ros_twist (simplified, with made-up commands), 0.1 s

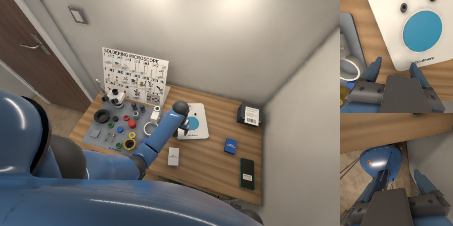R 136 -222 59, 5 0 -100, 0 -100 0, 94. L 469 84 46, 1 0 -100, -16 -99 0, 79. Base. Camera 94 20 854, 49 15 -86, 30 -95 0

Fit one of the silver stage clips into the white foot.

right_twist: {linear: {x: 0.000, y: 0.000, z: 0.000}, angular: {x: 0.00, y: 0.00, z: 0.00}}
right_gripper: {position: 0.094}
left_twist: {linear: {x: -0.079, y: 0.210, z: 0.010}, angular: {x: -0.02, y: -0.01, z: 0.12}}
left_gripper: {position: 0.070}
cmd_vel: {linear: {x: 0.000, y: 0.000}, angular: {z: 0.00}}
